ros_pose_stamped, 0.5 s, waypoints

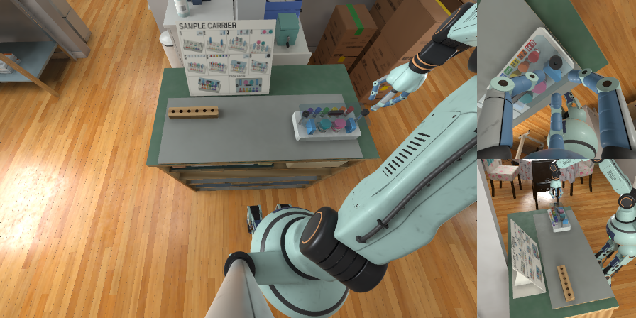R 424 -340 1007, -1 -1 -100, -96 -29 1, 39, tips 0 -28 146, 24 14 147, -24 14 147. Base. Camera 29 207 1493, 36 -2 -93, -4 -100 0
pose: {position: {x: 0.4238, y: -0.3401, z: 1.0068}, orientation: {x: 0.804, y: -0.595, z: -0.002, w: 0.005}}
gripper: {position: 0.0389}
thumb: {thumb_x: 0.0000, thumb_y: -0.0275, thumb_z: 0.1465}
index: {index_x: 0.0238, index_y: 0.0140, index_z: 0.1466}
middle: {middle_x: -0.0237, middle_y: 0.0135, middle_z: 0.1467}
base: {forward: 0.0000, left: 0.0000, turn_left: 0.000}

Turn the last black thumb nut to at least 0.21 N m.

pose: {position: {x: 0.3777, y: -0.3074, z: 1.0443}, orientation: {x: 0.804, y: -0.595, z: -0.004, w: 0.005}}
gripper: {position: 0.0391}
thumb: {thumb_x: 0.0000, thumb_y: -0.0277, thumb_z: 0.1464}
index: {index_x: 0.0239, index_y: 0.0143, index_z: 0.1465}
middle: {middle_x: -0.0234, middle_y: 0.0131, middle_z: 0.1472}
base: {forward: 0.0000, left: 0.0002, turn_left: 0.000}
